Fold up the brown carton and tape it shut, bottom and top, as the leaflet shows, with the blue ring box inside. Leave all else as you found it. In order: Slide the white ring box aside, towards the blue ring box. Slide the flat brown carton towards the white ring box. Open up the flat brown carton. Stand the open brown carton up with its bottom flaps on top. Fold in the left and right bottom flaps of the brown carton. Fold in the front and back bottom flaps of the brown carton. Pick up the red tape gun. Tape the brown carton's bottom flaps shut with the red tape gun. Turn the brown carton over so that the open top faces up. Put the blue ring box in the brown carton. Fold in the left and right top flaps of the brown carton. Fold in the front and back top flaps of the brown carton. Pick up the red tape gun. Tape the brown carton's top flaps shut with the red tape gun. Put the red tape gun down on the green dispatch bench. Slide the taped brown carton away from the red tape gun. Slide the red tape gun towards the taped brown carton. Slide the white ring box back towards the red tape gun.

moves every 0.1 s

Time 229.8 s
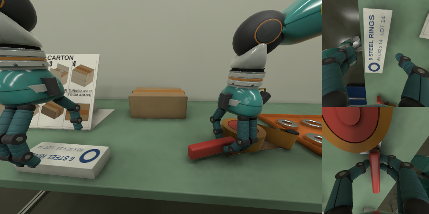C522 R543548305499600500529500404019t500480645i512517646m488517646e607461279 L443540298500600500509500600095t500557645i512445647m488445646e387462252 E492522

Rt500497500i500504500m500504500 L500527500
Rt500487500i500513500m500514500 L500525500
Rt500480500i500521500m500521500 L500523499
Rt500480500i500522500m500522500 L500514499
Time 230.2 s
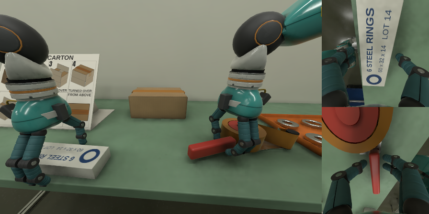C522 R543549305499600500529500404043t500468645i512528647m488528647e607461279 L443552298500600500509500600095t500557645i512445647m488445646e387468254 E492522

Rt500488500i500515500 L499504500
hold
Rt500498500
Rm500501500
hold
R500500499
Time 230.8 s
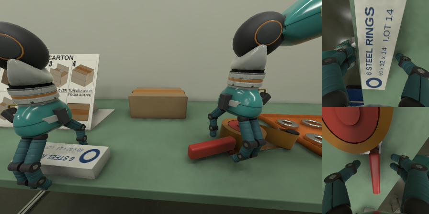C522 R543549305499600500529501404069t500456645i512543647m488543647e607461279 L443553298500600500509500600095t500557645i512445647m488445646e387469254 E492522

hold
R500500499
hold
hold
hold
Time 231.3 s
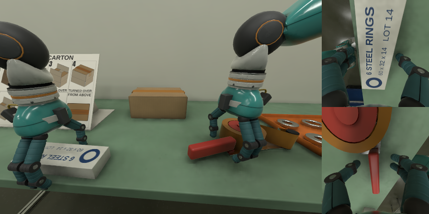C522 R543549304499600500529501404069t500456645i512543647m488543647e607461279 L443553298500600500509500600095t500557645i512445647m488445646e387469254 E492522

R500479500 Lt500488500i500508500m500509500
R500459500 Lt500484500i500512500m500513500
R501452499 Lt500487500i500512500m500513500
R503454497e506477489 Lt500495500i500512500m500512500
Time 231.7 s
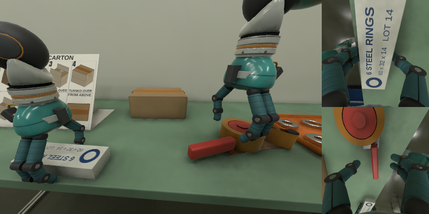C522 R543535305499600501529501404069t500456645i512543647m488543647e609454276 L443553298500600500509500600071t500543645i512455647m488456646e387469254 E492522

R509456494e511477484 Lt500498500i500512500m500512500
R515459491e515480480 Lt500498500i500511500m500505500
R519460488499500500500 Lt500494500i500505500m500499500
R521460487 Li500504500m500505500
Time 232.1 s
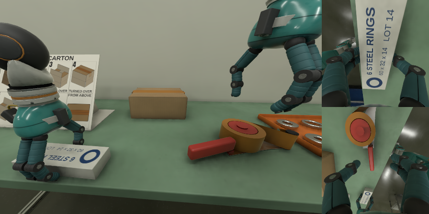C522 R550514300499600501529501404069t500456645i512543647m488543647e615446268 L442553297500600500509500600061t500541646i512463647m488462647e387469254 E492522

R523461487 Lt500481496i500514497m500516497
R521465488 Lt500469491i500526494m500527494
R513478493 Lt500465489i500529492m500529492
Lt500464489i500531492m500531492
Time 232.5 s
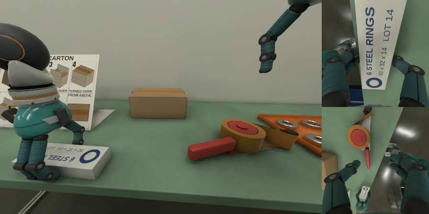C522 R557502296499600500529501404069t500456645i512543647m488543647e622442258 L442553298500600500509500600058t500539645i512464646m488464646e388469254 E492522

hold
Lt500464488
R500500500 L501499501
L504495502500503500500
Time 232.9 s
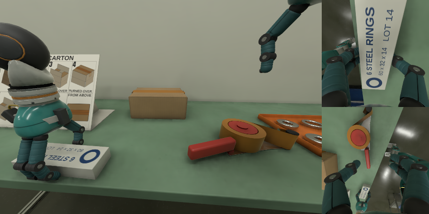C522 R557502296500600500529500404069t500456645i512543647m488543647e622442258 L443553298500600500509500600057t500539645i512464646m488464646e388469254 E492522

L509490504500508500500
L514489507501513500500
L517491509501516500500
L518491508500517500500
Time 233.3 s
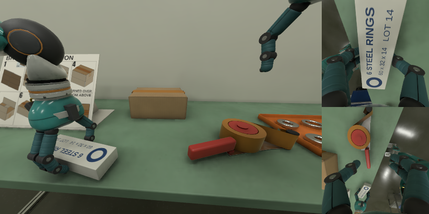C522 R557501296500600500529500404069t500456645i512543647m488543647e622441258 L449551300500600500530500595057t500539645i512464647m488464647e391469257 E492522

L518492508500517500500
L518494509501517499500
L518497508500518499500
L518496508500518500500
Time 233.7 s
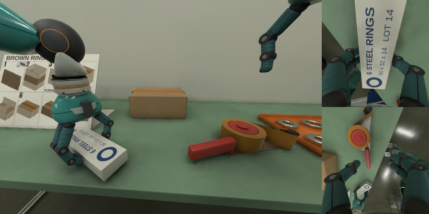C522 R557501296500600500529500404069t500456645i512543647m488543647e622442258 L457550304500600500554500584057t500539645i512464647m488464647e397470262 E492522

L518496508501517500500e516499511
L519496508501517500500e517499511
L518497508500517500500e517501510
L518496508500518499500e516501509
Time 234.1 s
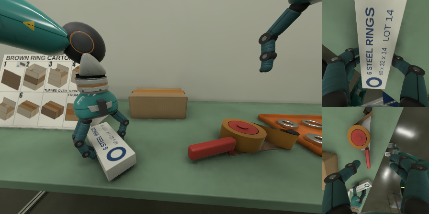C522 R557501296500600500529500404069t500456645i512543647m488543647e622442258 L464550308500600500574500567057t500539645i512464647m488464647e405470266 E492522

L518496507500518499500e516501509
L518497507500517500500e517502509
L518496508501517500500e517502508
L518496508501518500500e517501507
